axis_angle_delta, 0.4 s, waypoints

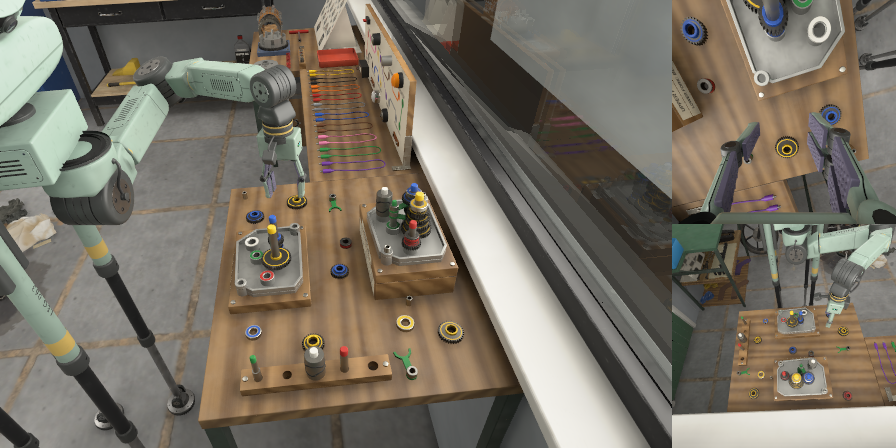R 589 104 113, -1 -1 -100, -94 35 0, 61. Base. Camera 602 -745 708, 9 76 -65, 99 -15 -3

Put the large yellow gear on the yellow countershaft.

position: 2.3 8.6 -6.7; rotation: 0.84 -0.53 0.07 0.9; gripper: 6.3
base: 0.0 0.0 0.0
